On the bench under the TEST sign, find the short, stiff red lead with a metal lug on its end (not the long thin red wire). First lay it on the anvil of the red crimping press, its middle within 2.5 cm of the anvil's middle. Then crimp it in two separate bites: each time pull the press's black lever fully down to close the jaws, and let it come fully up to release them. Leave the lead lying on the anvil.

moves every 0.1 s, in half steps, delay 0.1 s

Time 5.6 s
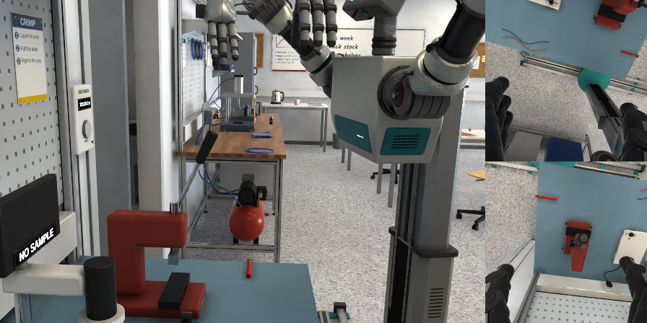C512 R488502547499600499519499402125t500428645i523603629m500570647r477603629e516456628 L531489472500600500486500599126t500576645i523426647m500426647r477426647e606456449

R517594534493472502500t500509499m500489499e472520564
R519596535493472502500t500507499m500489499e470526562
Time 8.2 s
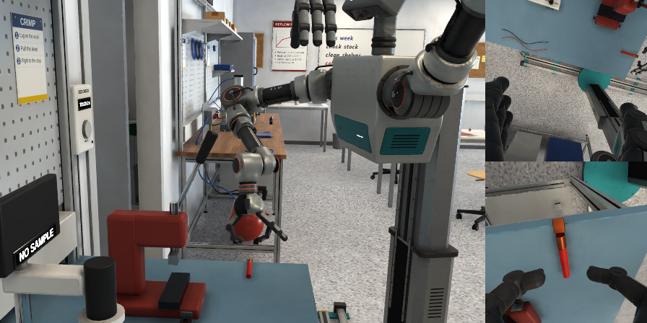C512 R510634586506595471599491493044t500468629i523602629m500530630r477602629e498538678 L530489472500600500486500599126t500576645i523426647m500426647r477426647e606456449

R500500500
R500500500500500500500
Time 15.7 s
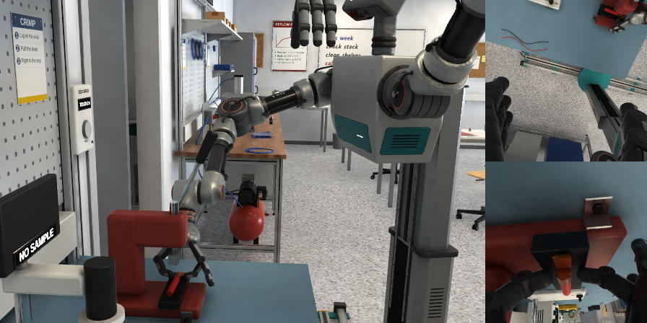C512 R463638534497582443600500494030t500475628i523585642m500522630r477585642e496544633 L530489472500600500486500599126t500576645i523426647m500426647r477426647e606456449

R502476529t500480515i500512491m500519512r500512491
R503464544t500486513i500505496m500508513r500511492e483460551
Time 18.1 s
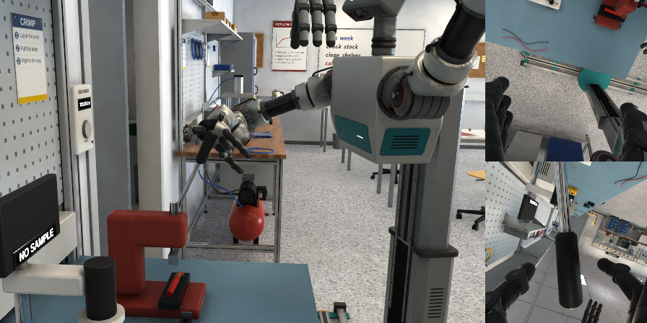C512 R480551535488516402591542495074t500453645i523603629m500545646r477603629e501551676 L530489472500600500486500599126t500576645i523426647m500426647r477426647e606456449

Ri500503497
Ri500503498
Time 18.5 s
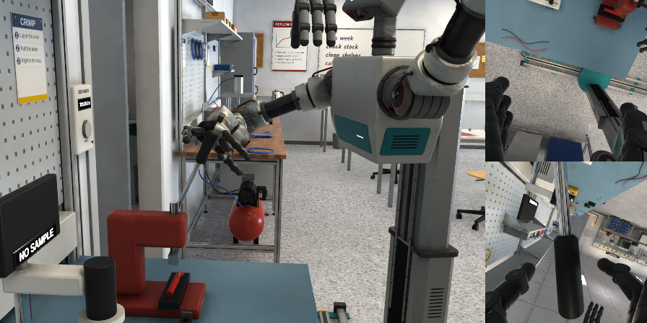C512 R480551532487516402590542495074t500453645i523602630m500545646r477603629e501552673 L530489473500600500486500599126t500576645i523426647m500426647r477426647e606456449

Rt500524500i500486510m500487501r500484512
Rt500522501i500483512m500488502r500483512
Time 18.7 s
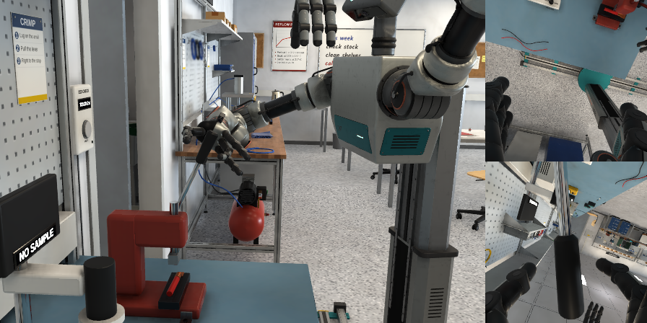C512 R480551532487516402590542495066t500457645i523601630m500541647r477600631e501552673 L530489472500600500486500599126t500576645i523426647m500426647r477426647e606456449

Rt500521500i500484510m500488501r500482511
Rt500518499i500481510m500488501r500481510
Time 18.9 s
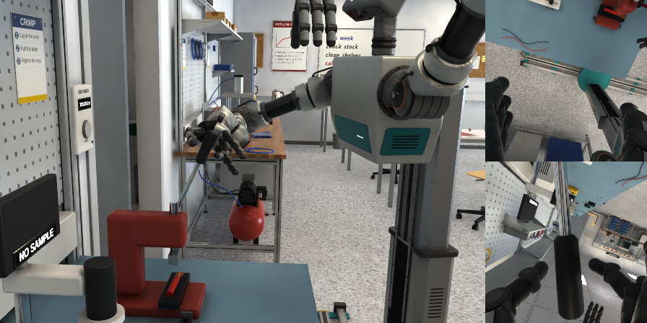C512 R480551532487516402590542495044t500472646i523589639m500534648r477588640e501552673 L530489472500600500486500599126t500576645i523426647m500426647r477426647e606456449

Ri500481509m500487500r500481508
Ri500480508m500487499r500480507
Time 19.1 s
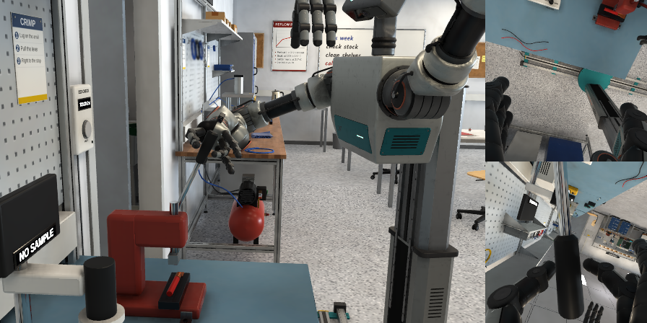C512 R480551532487516402590542495027t500482646i523579645m500526648r477577646e501552673 L530489472500600500486500599126t500576645i523426647m500426647r477426647e606456449

Ri500480506m500487498r500480506
Ri500480505r500480504
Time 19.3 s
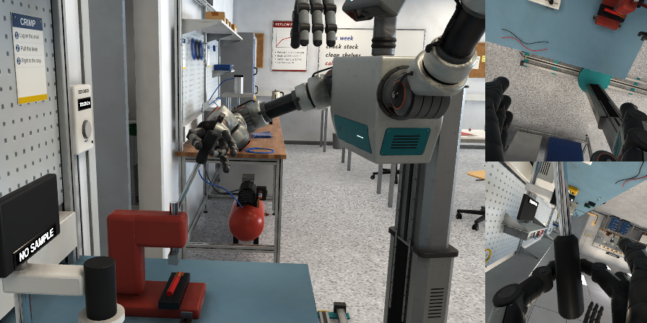C512 R480551532487516402590542495015t500486645i523567650m500519648r477565650e501552673 L530489472500600500486500599126t500576645i523426647m500426647r477426647e606456449

Ri500479503r500479503
Ri500479502r500479502
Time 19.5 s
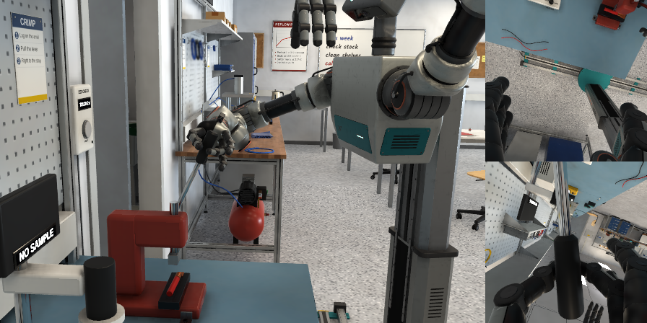C512 R480551532487516402590542495008t500487645i523555653m500513647r477553653e501552673 L530489472500600500486500599126t500576645i523426647m500426647r477426647e606456449

Ri500479501r500479500
Ri500480499r500480499
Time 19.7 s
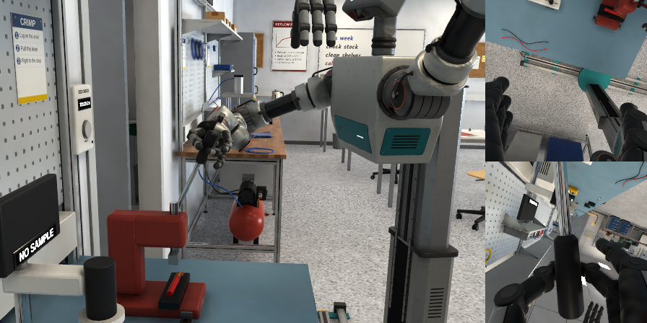C512 R480551532487516402590542495007t500487645i523542654m500512647r477540654e501552673 L530489472500600500486500599126t500576645i523426647m500426647r477426647e606456449

R503502499499500502500i500482498r500483498
R518508498500500511500i500487497r500487497
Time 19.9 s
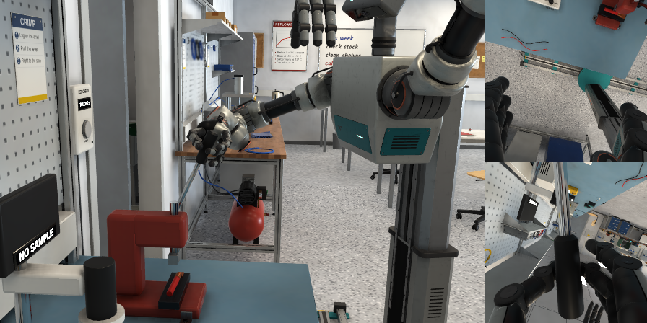C512 R480551532487516402590542495007t500487645i523529653m500512647r477528653e501552673 L530489472500600500486500599126t500576645i523426647m500426647r477426647e606456449

R533518497501500520500i500490497r500491497
R548528499503500527500i500492497r500493497
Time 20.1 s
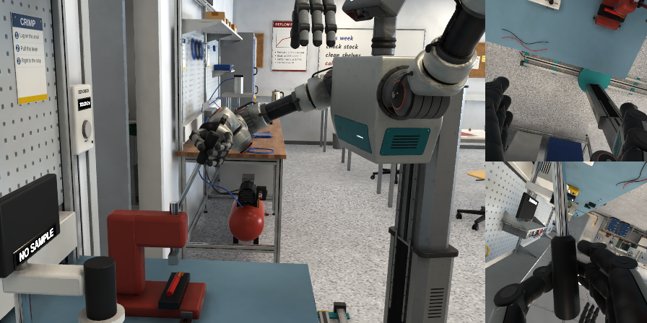C512 R482553532486515402588547495007t500486645i523521652m500512647r477520651e502554672 L530489472500600500486500599126t500576645i523426647m500426647r477426647e606456449

R556536498503500533500i500493497r500494497e536570494
R556542498501500537500t500503499i500494496r500495497e545576493
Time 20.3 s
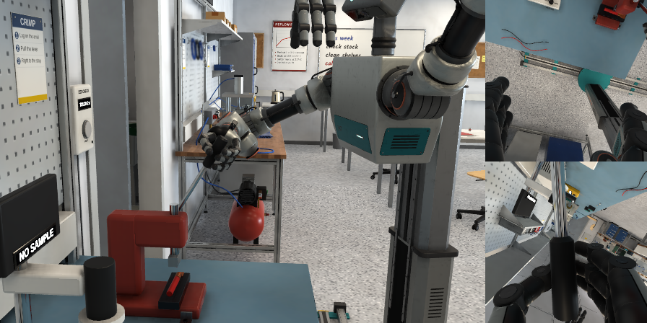C512 R488556532485515402582557496008t500486645i523516650m500512647r477516649e504559672 L530489472500600500486500599126t500576645i523426647m500426647r477426647e606456449

R552546498501500537500t500506497e545570493
R550550497501500537500t500508496e547564494
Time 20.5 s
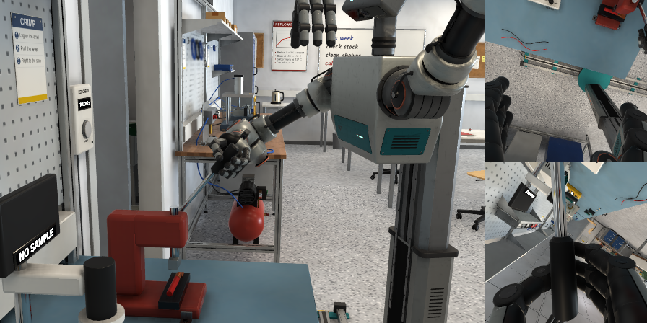C512 R492559531483514402576565496008t500486646i523513648m500512647r477513648e509567671 L530489472500600500486500599126t500576645i523426647m500426647r477426647e606456449

R548554497499500536500t500509495e551564496
R543558499499500536500e555562497
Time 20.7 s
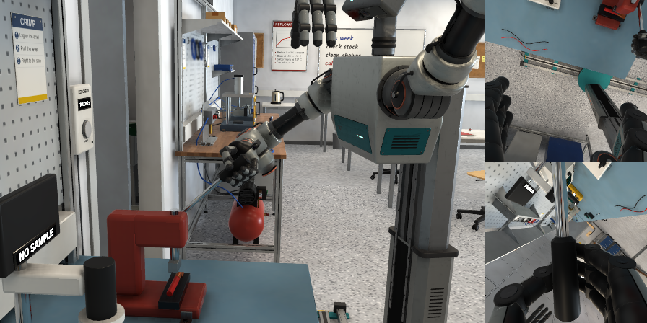C512 R499566531481511402563577497005t500489644i523511646m500512647r477512647e513574670 L530489472500600500486500599126t500576645i523426647m500426647r477426647e606456449

R539562500501500537500t500505498e560562499
R534564500501500537500t500502500e565560499
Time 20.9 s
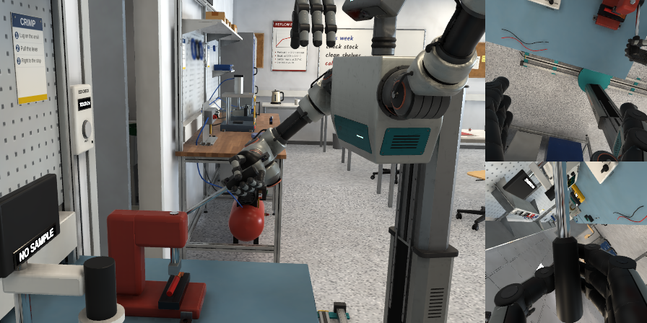C512 R503572530479509403552585497003t500491643i523511646m500512647r477512647e519580670 L530489472500600500486500599126t500576645i523426647m500426647r477426647e606456449

R530566500502500535500t500498503e572558497
R525568501502500535500t500495504e579560495
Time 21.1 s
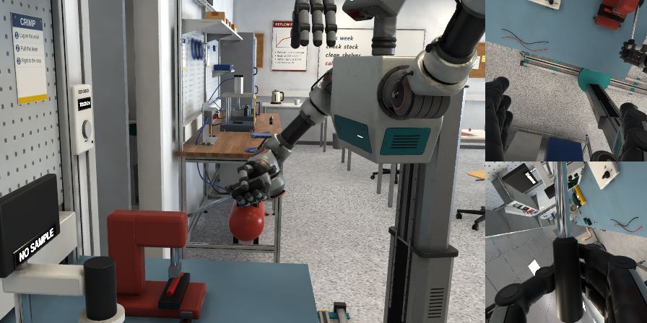C512 R507579530478507403540592497004t500490643i523511646m500512647r477512647e525587669 L530489472500600500486500599126t500576645i523426647m500426647r477426647e606456449

R521568501501500537500t500494504e586560492
R515570499501500537500t500495502e595558486
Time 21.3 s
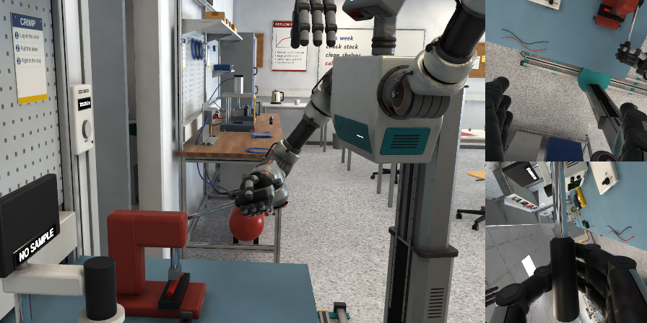C512 R509584530478505403530595498007t500487646i523511646m500512647r477512647e533593669 L530489473500600500486500599126t500576645i523426647m500426647r477426647e606456449

R511568498502500535500t500499500e600552480
R507560498502500529500t500504497
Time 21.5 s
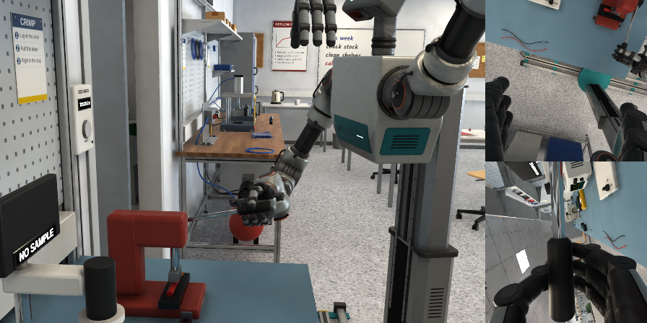C512 R511592530477502403513599499012t500482648i523511646m500512647r477512647e543599668 L530489473500600500486500599126t500576645i523426647m500426647r477426647e606456449

R502546501501500520500t500510494
R500526500500500511500t500514492
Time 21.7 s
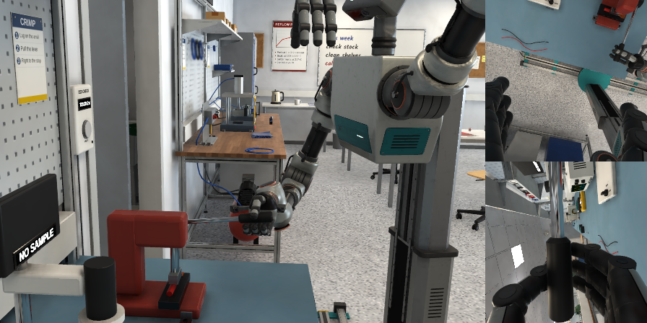C512 R511598530477501403504600500011t500482647i523511646m500512647r477512647e553603665 L531489472500600500486500599126t500576645i523426647m500426647r477426647e606456449

Rt500516490
Rt500521489
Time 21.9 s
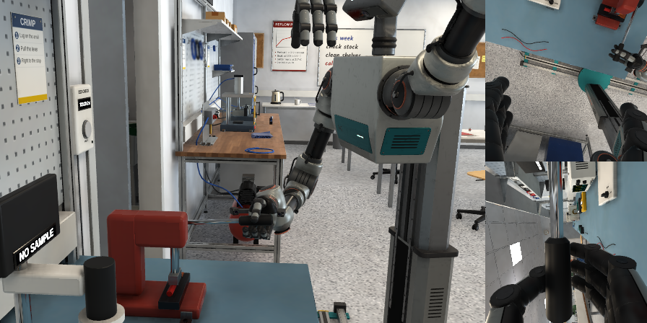C512 R511599530477500403501600500012t500482645i523511646m500512647r477512647e557605663 L531489472500600500486500599126t500576645i523426647m500426647r477426647e606456449

Rt500523489
R500508506501500498500t500523491
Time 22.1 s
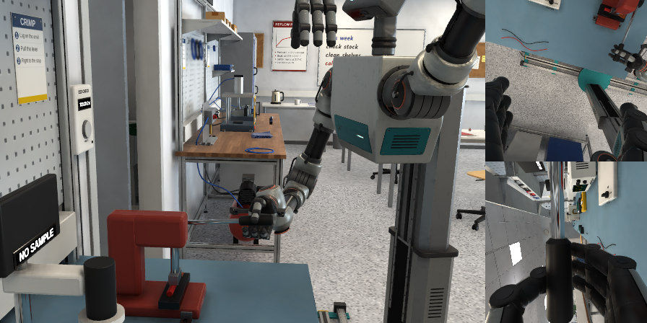C512 R511599529477500403500600500009t500485643i523511646m500512647r477512647e556605663 L530489472500600500486500599126t500576645i523426647m500426647r477426647e606456449

R500492506500500489500t500520494
R498474506498500478500t500518496
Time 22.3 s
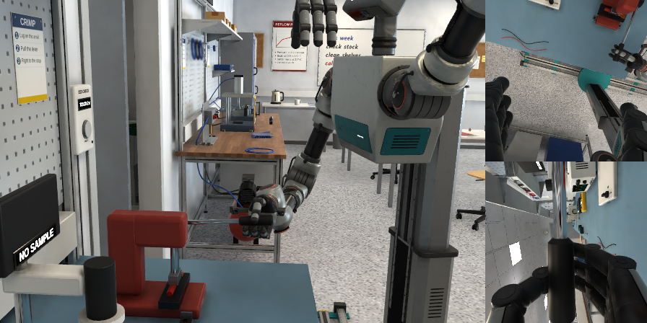C512 R511598529477500403501600500006t500487643i523511646m500512647r477512647e555605663 L531489472500600500486500599126t500576645i523426647m500426647r477426647e606456449

R493452506497500469500t500515498
R488436508496500464500t500505501e410450524
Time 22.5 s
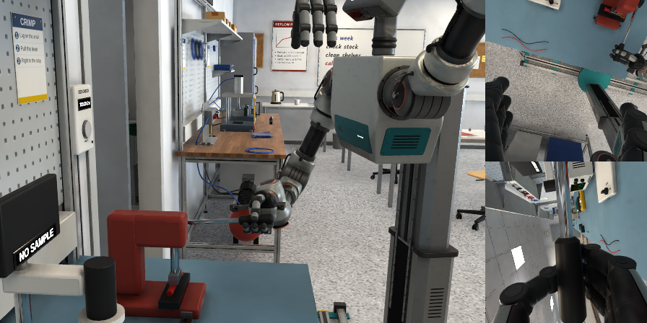C512 R511594529477502403511599499000t500497642i523511646m500512647r477512647e550602665 L530490472500600500486500599126t500576645i523426647m500426647r477426647e606456449

R482432508497500463500t500493504e409442519
R476432506500500461500t500482504e414440513
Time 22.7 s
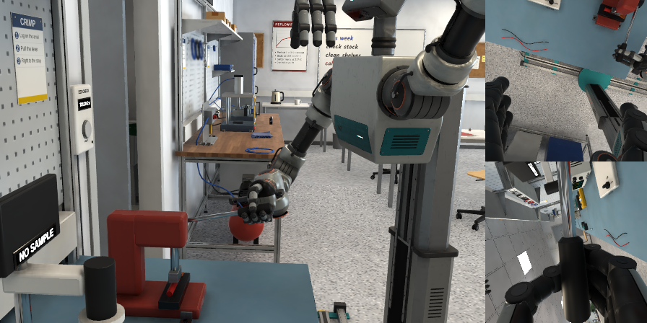C512 R510587530478504403524597498000t500498644i523512646m500513647r477512647e540597668 L530489472500600500486500599126t500576645i523426647m500426647r477426647e606456449

R473434505500500461500t500482502i500499501e420438508
R470438501500500461500t500486498
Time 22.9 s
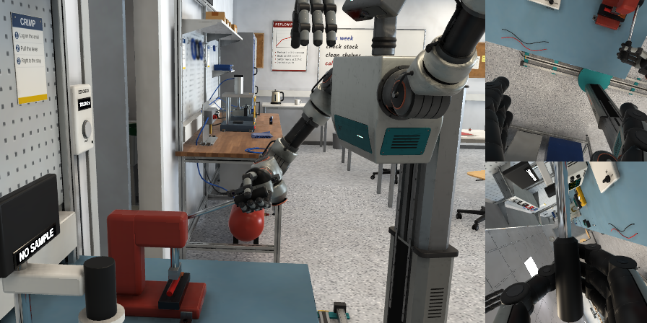C512 R507579530478506403538592498007t500487647i523512646m500512647r477512647e531591669 L531489473500600500486500599126t500576645i523426647m500426647r477426647e606456449

R465440502498500461500t500489496
R461440502498500461500t500498494i500500499
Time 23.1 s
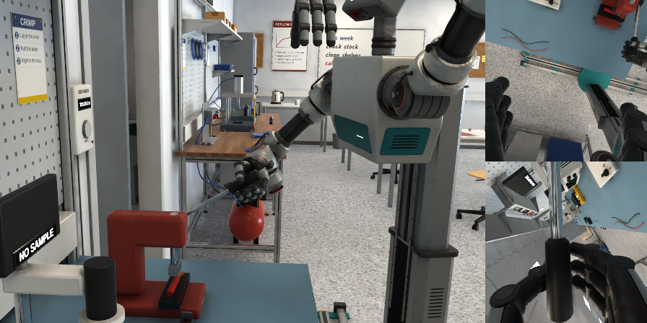C512 R503573531479509403551586497015t500479646i523511647m500512647r477512647e522584670 L530489473500600500486500599126t500576645i523426647m500426647r477426647e606456449

R456442503499500463500t500509495i500500499
R454446504499500463500t500515496
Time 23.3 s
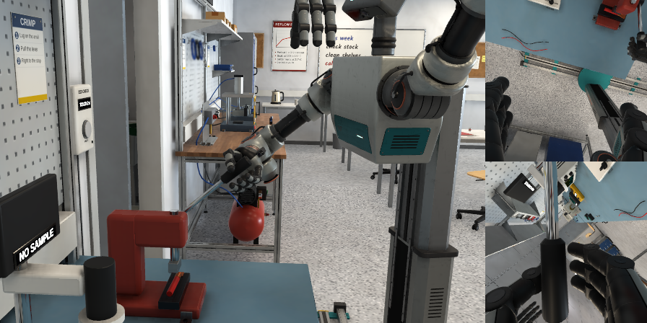C512 R499566531481511402563577496018t500476643i523511647m500512647r477512647e516577670 L530489472500600500486500599126t500576645i523426647m500426647r477426647e606456449

R449450504499500463500
R445454505499500463500
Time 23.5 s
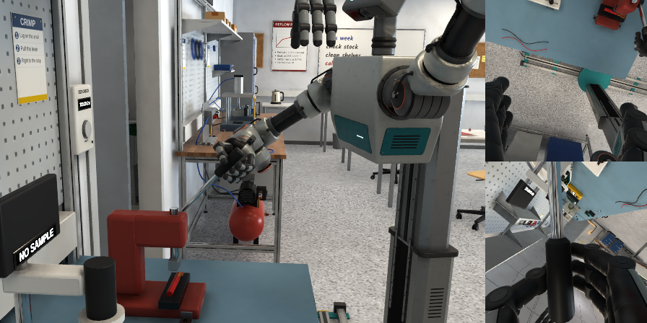C512 R494561531483513402574568496011t500483642i523511646m500512647r477512647e511570671 L530489472500600500486500599126t500576645i523426647m500426647r477426647e606456449

R443458504497500463500
R443462504498500465500
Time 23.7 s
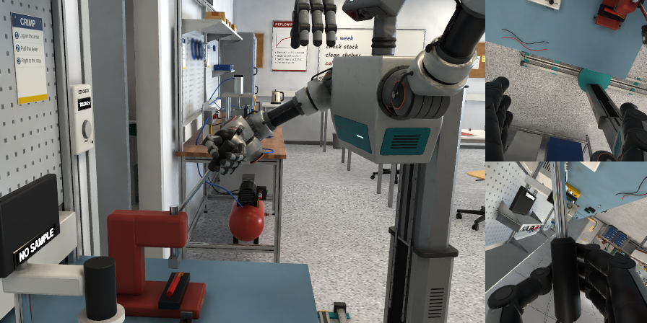C512 R488556531485515402582557496007t500487641i523511646m500512647r477512647e506563671 L530489472500600500486500599126t500576645i523426647m500426647r477426647e606456449

R451470505498500471500
R464480506500502478500t500504498
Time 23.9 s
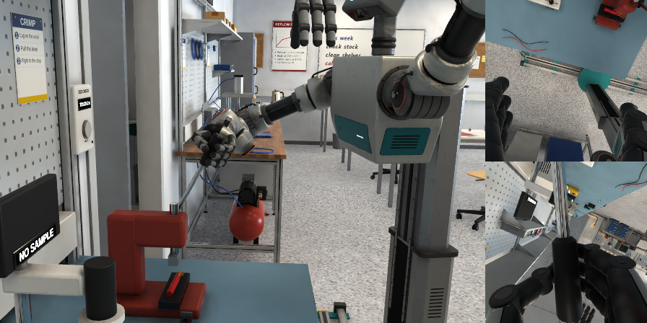C512 R482552532487515402589546495006t500488641i523511646m500512647r477512647e502556672 L530489472500600500486500599126t500576645i523426647m500426647r477426647e606456449

R482490504500502489500t500505498
R493496502t500504498
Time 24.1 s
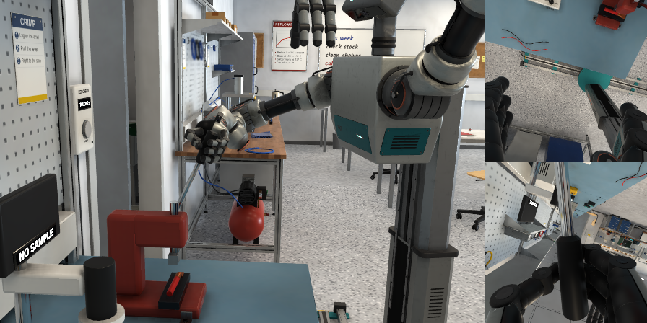C512 R479551532488516402592539495005t500490640i523513647m500512647r477512647e500551672 L530489472500600500486500599126t500576645i523426647m500426647r477426647e606456449

R497498501500500500500i500496499m500497500r500498499
R499500502499500502500i500495499m500496499r500497499
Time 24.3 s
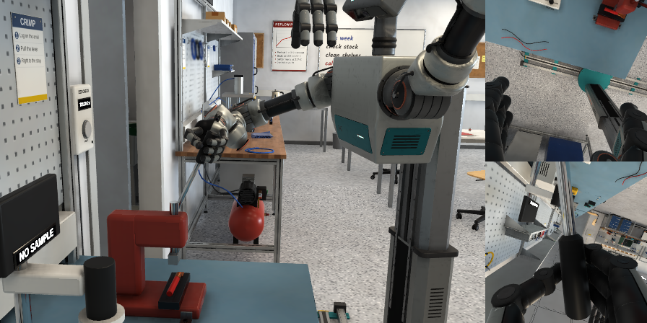C512 R479551532487516402592539494003t500492639i523513647m500513647r477513647e500551672 L531489472500600500486500599126t500576645i523426647m500426647r477426647e606456449

R515508501500500511500i500493498m500495499r500496498
R534518500502500522500t500501499i500492498m500494498r500495498
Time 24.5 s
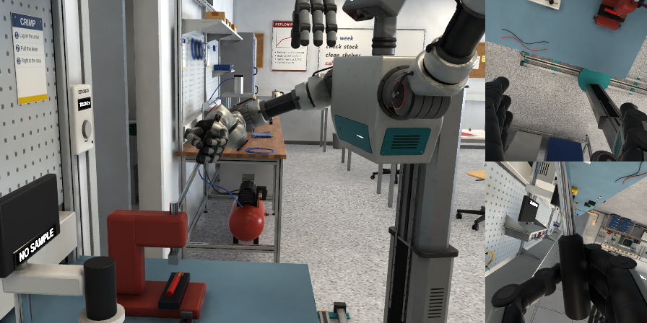C512 R479551532487516402592540494001t500492639i523512647m500512647r477512647e500551672 L530489472500600500486500599126t500576645i523426647m500426647r477426647e606456449

R549528499501500530500t500503498i500493498r500499500
R558536498502500535500i500495498m500498499r500501501
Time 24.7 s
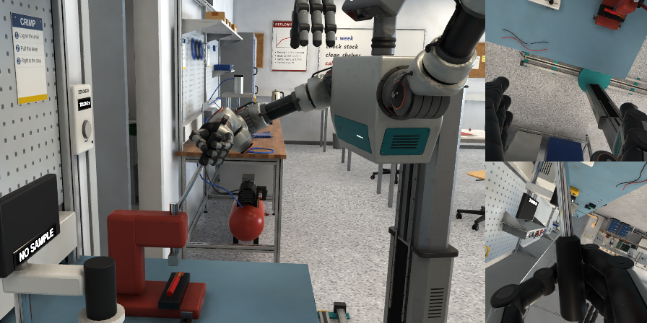C512 R482552532486516402589546495000t500491639i523510647m500509646r477509645e502554672 L530489472500600500486500599126t500576645i523426647m500426647r477426647e606456449

R560542499500500539500
R558548500500500539500
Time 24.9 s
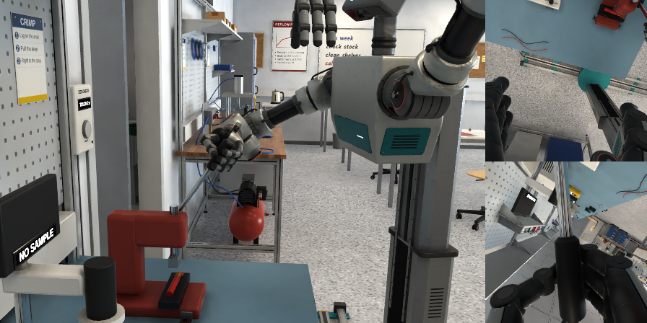C512 R489557531484514402580560495000t500491639i523508646m500508646r477509646e505561671 L530489472500600500486500599126t500576645i523426647m500426647r477426647e606456449

R553552501502500539500
R549554499502500539500
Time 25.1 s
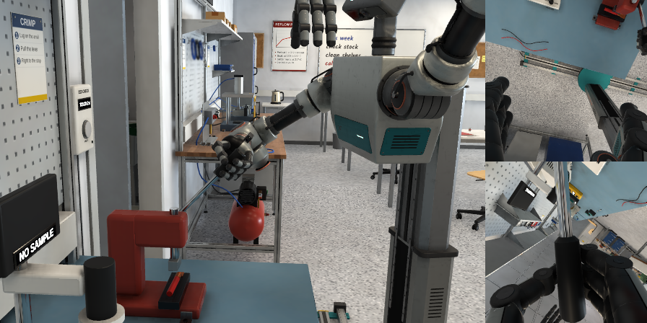C512 R495562531482512402571570496000t500491639i523508646m500508646r477510646e509568671 L530489472500600500486500599126t500576645i523426647m500426647r477426647e606456449

R545558500500500539500e559570497
R542562501500500539500i500504501m500504501r500502500e565570499
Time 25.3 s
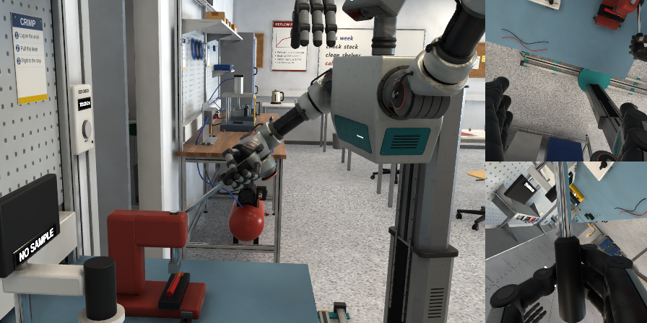C512 R500568530480510403560580496000t500491639i523508646m500508646r477510646e514575670 L530489472500600500486500599126t500576645i523426647m500426647r477426647e606456449

R538566501502500539500i500507501e567564497
R532568501503500537500i500509502e574564498
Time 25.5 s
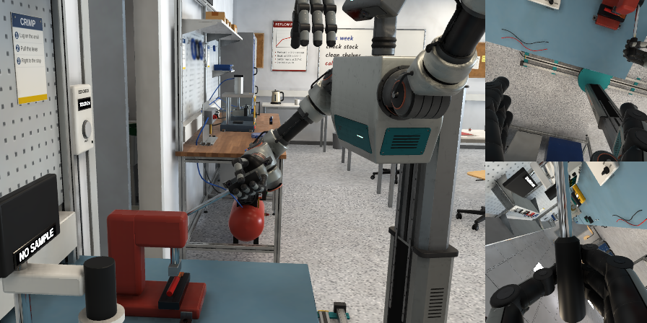C512 R505574530479508403548588497001t500491639i523510646m500509646r477511646e521582670 L530489472500600500486500599126t500576645i523426647m500426647r477426647e606456449

R525570501501500537500i500504501e583564495
R523572502500500539500i500499500e591564491
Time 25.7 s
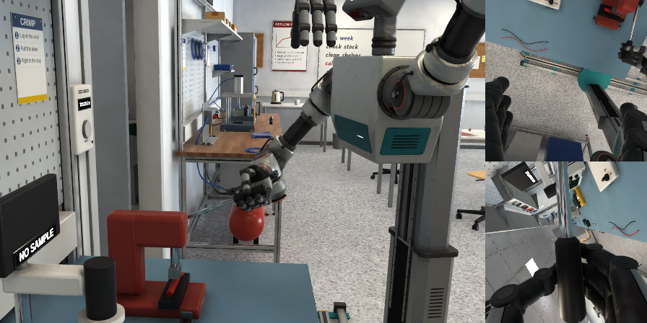C512 R508581530478506403535594498002t500491639i523515647m500511647r477511646e528588669 L530489472500600500486500599126t500576645i523426647m500426647r477426647e606456449

R519572501502500539500i500496499e601562487
R513572500501500537500
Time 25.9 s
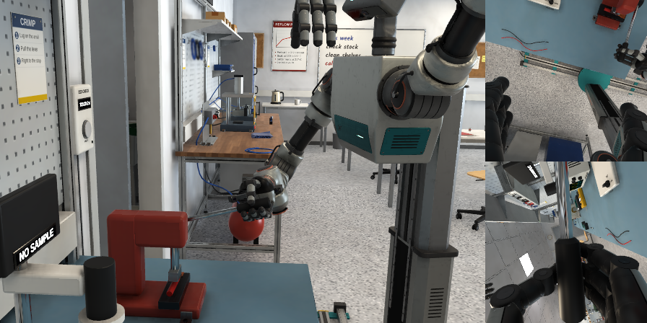C512 R509587530477504403525597498003t500491639i523515648m500511647r477512646e537595668 L530489472500600500486500599126t500576645i523426647m500426647r477426647e606456449

R508562501501500530500
R506548502502500522500
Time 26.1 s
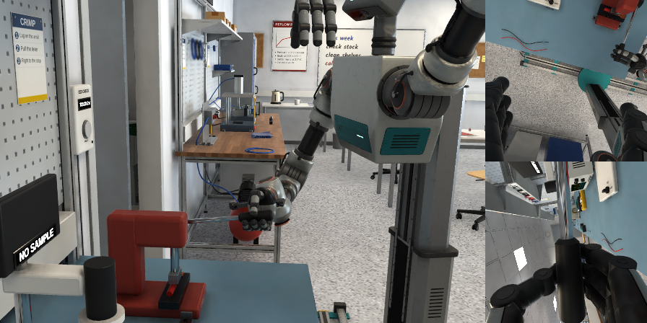C512 R511594530477501403511599499003t500491639i523513647m500512647r477512646e548601666 L530489472500600500486500599126t500576645i523426647m500426647r477426647e606456449

R501530503
R500520504501500503500
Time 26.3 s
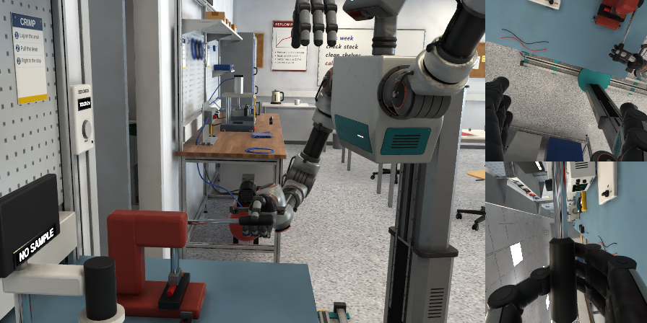C512 R511598530477500403502600499007t500487641i523512647m500512647r477512646e555604664 L531489472500600500486500599126t500576645i523426647m500426647r477426647e606456449

hold
hold
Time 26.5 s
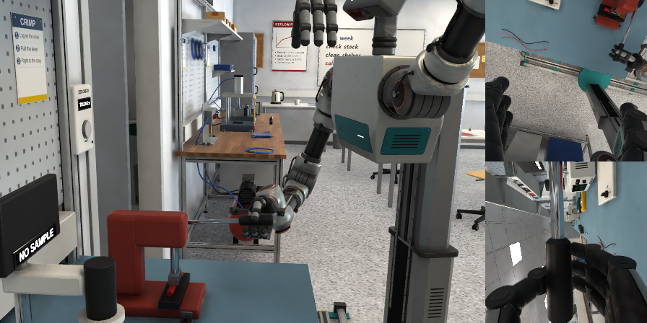C512 R511599530477500403501600500011t500483642i523512647m500512647r477512646e556605663 L531489472500600500486500599126t500576645i523426647m500426647r477426647e606456449

R499492502500500489500
R497470503500500478500
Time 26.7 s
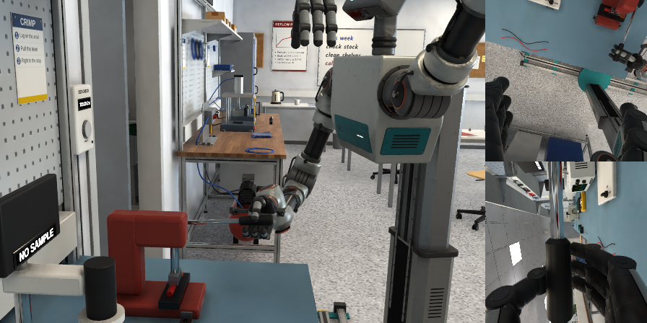C512 R511599530477500403502600500011t500483642i523512647m500512647r477512646e556605664 L531489472500600500486500599126t500576645i523426647m500426647r477426647e606456449

R492448504498500471500
R488436504496500464500
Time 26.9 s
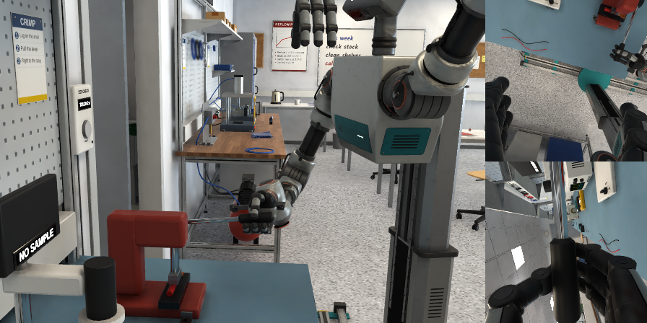C512 R511594530478502403512599500005t500489640i523512647m500512647r477512646e549602666 L531489472500600500486500599126t500576645i523426647m500426647r477426647e606456449

R483432506497500463500
R479432505499500463500
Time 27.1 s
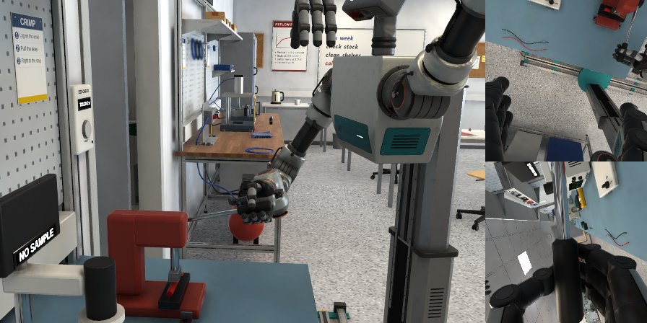C512 R509587530478504403525597498003t500490639i523512647m500512647r477512646e539597668 L530489472500600500486500599126t500576645i523426647m500426647r477426647e606456449

R474434505500500461500
R470436506500500461500
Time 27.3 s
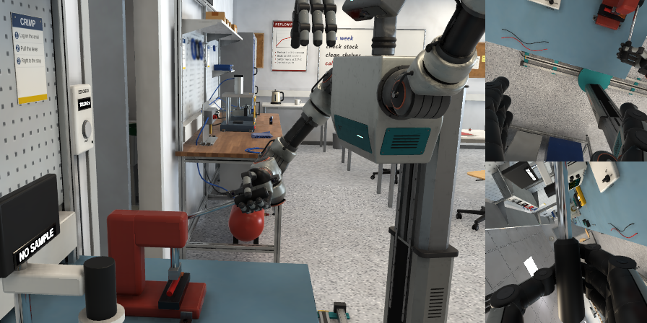C512 R507580530479506403538592498003t500491639i523512647m500512647r477512646e530590669 L530489472500600500486500599126t500576645i523426647m500426647r477426647e606456449

R466438504499500463500
R462440505497500463500
